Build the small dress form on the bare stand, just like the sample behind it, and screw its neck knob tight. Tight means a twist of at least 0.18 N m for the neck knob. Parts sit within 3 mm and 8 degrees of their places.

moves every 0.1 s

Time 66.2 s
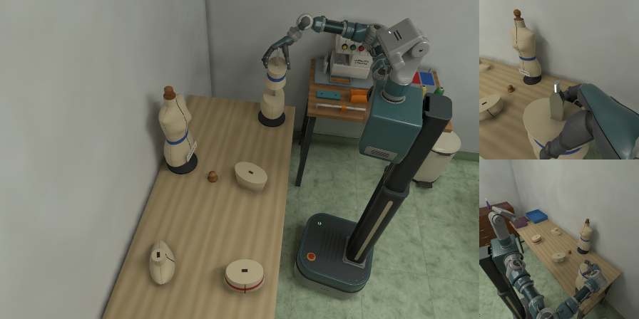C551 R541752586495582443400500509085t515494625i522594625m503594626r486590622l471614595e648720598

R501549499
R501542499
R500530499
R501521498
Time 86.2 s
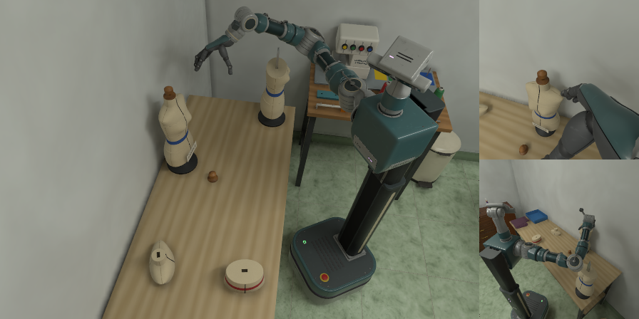C551 R471712522493585448401501516096t515481619i521611622m504613621r487614618l472611598e571710574

B504506584
B505506580
B505506575
B504505570
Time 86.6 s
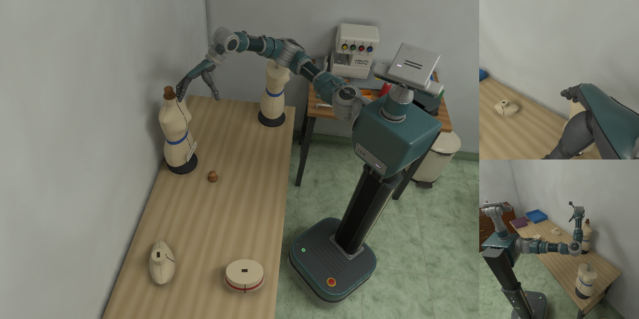C551 R461712482505585447400501494096t515481619i521611622m504613621r487614618l472611598e547710555

B503505564
B503504558
B503504550
B503503542
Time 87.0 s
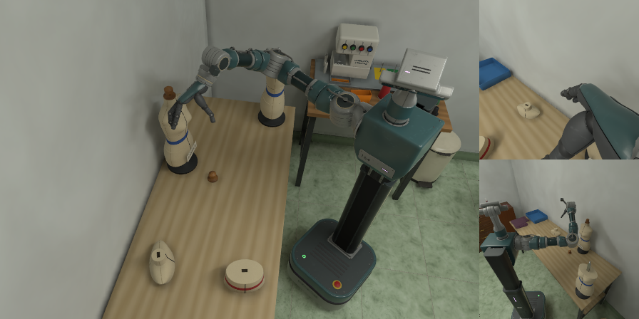C551 R459712453513585449402501478096t515481619i521611622m504613621r487614618l472611598e532710537

B502502533
B501501524
B501501516
hold
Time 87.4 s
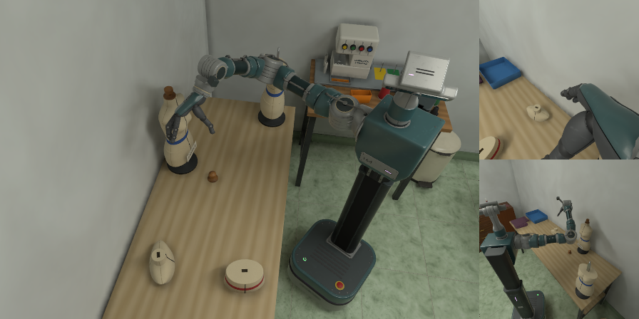C551 R460712442516585449404501472096t515481619i521611622m504613621r487614618l472611598e526710528

hold
hold
hold
hold
hold
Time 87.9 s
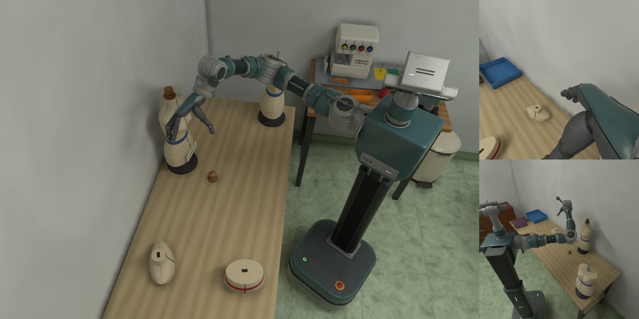C551 R460712442516585449404501472096t515481619i521611622m504613621r487614618l472611598e526710528

R501500499
R495504496500502500500
R485511490499505499500
R474522482498508497500
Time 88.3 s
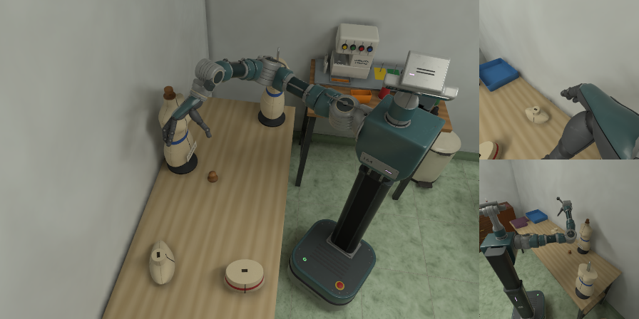C551 R456715439515584448403502476096t515481619i521611622m504613621r487614618l472611598e525710526

R464533474498510496500
R457545467498513496500
R455556461499514497500
R456567457500515498500
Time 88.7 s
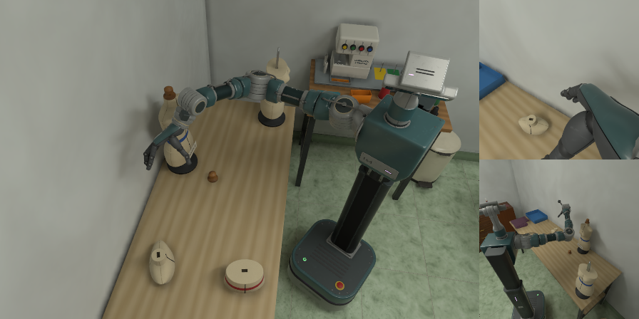C551 R438735425510583445401508493096t515481619i521611622m504613621r487614618l472611598e516717513

R461575455501515499500e480525453
R468580453501514501500e483527450
R477581453502512502500e488529449
R487581454503509503500e492532448
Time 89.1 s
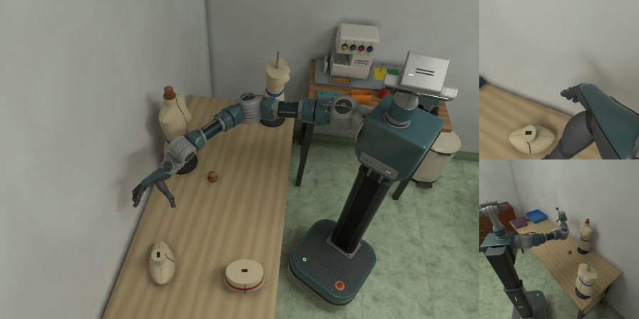C551 R425767406501584446401508511096t515481619i521611622m504613621r487614618l472611598e509728494

R495574457504507504500e497530451
R502565462503504504500e500527456
R507554468503502504500e503523463
R508541475502501504500e504518471
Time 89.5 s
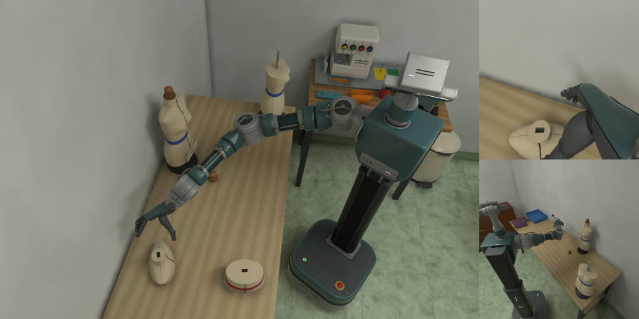C551 R425793392494586450401502515096t515481619i521611622m504613621r487614618l472611598e508738477

R508527483
R505514491
hold
hold
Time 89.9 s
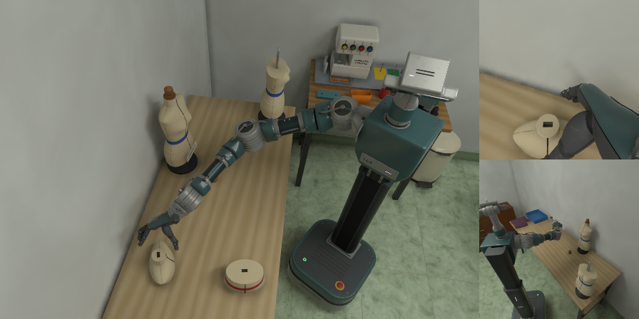C551 R426798388493586450401501516096t515481619i521611622m504613621r487614618l472611598e509742472

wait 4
R502498501
hold
hold
hold
R502507497501500501500t500504503i500490504m500497503r500496503l500491506
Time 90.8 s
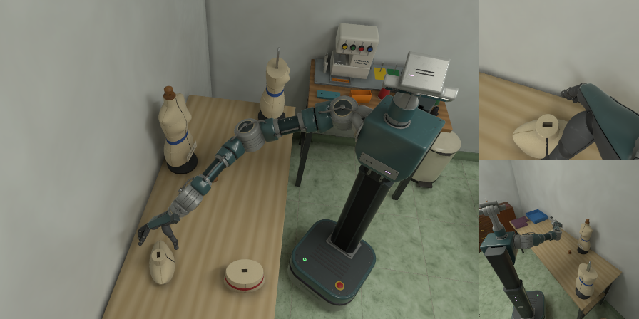C551 R426798388493586450401501516096t515481619i521611622m504613621r487614618l472611598e509742472

R501515493t500510505i500485504m500491504r500490504l500487508
R501521490t500512505i500485503m500489504r500488503l500487508
R500521491t500514503i500489500m500488502r500488502l500492504
R501518493t500510501i500490499m500489500r500489500l501491504
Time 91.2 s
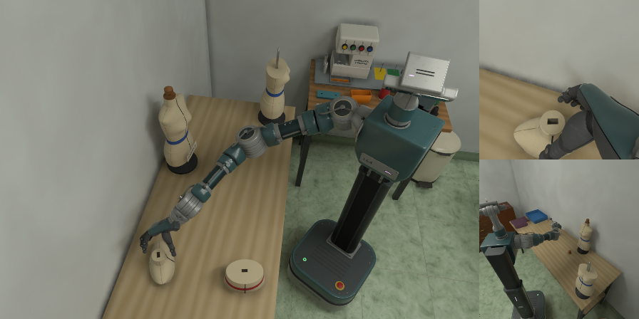C551 R426806385492587451401500516091t515492624i521594626m504602625r487602621l472596606e511745465

R502513494i500489500m500488500r500487500l500489503
R502506497t500504500i500488500m500488500r500488500l500488502
Rt500508500i500487500m500488500r500487500l500488500
Rt500513500i500488500m500488500r500488500l500490500
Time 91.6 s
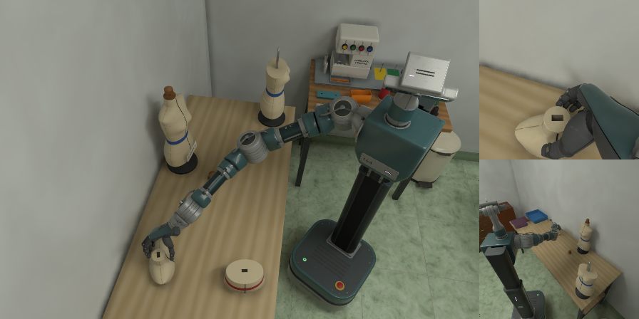C551 R426809384492587451401500516068t515500624i521580625m504587625r487587622l473582610e512747462

R502499500t500512500i500489500m500488500r500488500l500490500
Rt500511500i500501500m500488500r500488500l500495500
Rt500511500m500489500r500495500l500496500
Rt500499500m500495500r500495500
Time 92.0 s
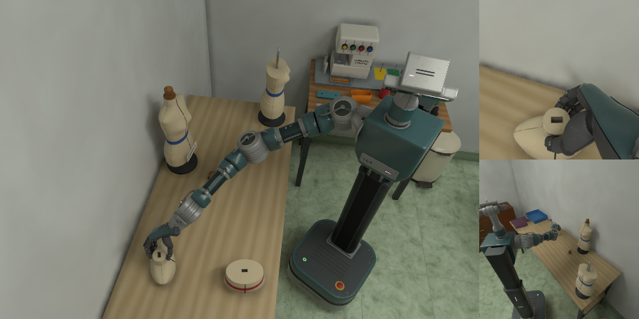C551 R426810384492587451401500516049t515512625i521576626m504575626r487573622l472573609e512747462

Rt501504499i500494499m500499499r500496500l500498500
Rt501512499i500489499m500497499
Rt501522497i500485498m500496498
Rt501522497m500495498
